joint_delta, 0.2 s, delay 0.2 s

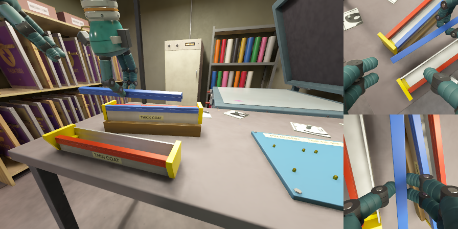R joints 109 11 -72 62 -103 89 -90, 531 125 167, 30 -3 -95, 91 -30 30, 9, tips 0 -13 145, 12 13 146, -12 13 146. L joints 62 70 -17 94 -87 89 -110, 542 294 255, 37 -42 -83, -80 -60 -5, 60, tips 0 39 145, 12 -38 147, -12 -38 146. Torso joints 474. Base. Head 0 20. Camera 201 0 216, 94 0 -34, 0 -100 0

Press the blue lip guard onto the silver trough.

R499502500502500500500491t500528485i500476488m500476488 L501499499500499501501501t500500500i500500500m500500500 B486530521 E500500
